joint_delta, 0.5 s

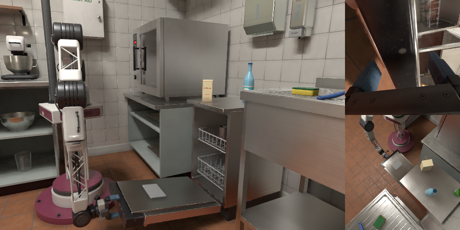R joints 109 58 81 44 86 90 -93, 41 -513 189, 97 -26 0, 0 0 100, 94. Camera -486 -1584 951, 64 74 -20, 76 -65 1

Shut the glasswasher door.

R479436526535522493500500
